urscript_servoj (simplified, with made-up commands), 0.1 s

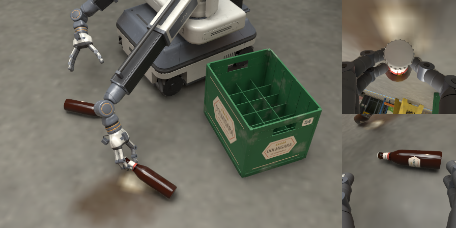R joints 7 60 58 70 -66 -9, 531 -18 162, 29 83 -47, 88 -43 -21, 126, tips 0 -75 146, 12 74 147, -12 74 147. L joints 22 69 240 -40 -66 30, 594 547 83, -10 59 -80, -83 -50 -26, 30, tips 0 24 145, 12 -22 146, -12 -23 146. Torso joints 11. Camera 987 1528 1436, -35 -60 -72, -86 52 -1
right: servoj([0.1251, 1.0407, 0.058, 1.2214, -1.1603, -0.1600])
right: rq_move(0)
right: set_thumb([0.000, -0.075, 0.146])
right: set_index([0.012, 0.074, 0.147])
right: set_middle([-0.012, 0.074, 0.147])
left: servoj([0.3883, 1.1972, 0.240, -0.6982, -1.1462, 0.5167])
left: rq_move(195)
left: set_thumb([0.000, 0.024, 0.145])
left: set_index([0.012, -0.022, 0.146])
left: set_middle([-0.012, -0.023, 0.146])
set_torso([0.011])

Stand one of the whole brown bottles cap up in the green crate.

left: servoj([0.3997, 1.2574, 0.236, -0.6685, -1.2230, 0.4875])
left: rq_move(228)
left: set_thumb([0.000, 0.001, 0.137])
left: set_index([0.012, -0.004, 0.140])
left: set_middle([-0.012, -0.010, 0.142])
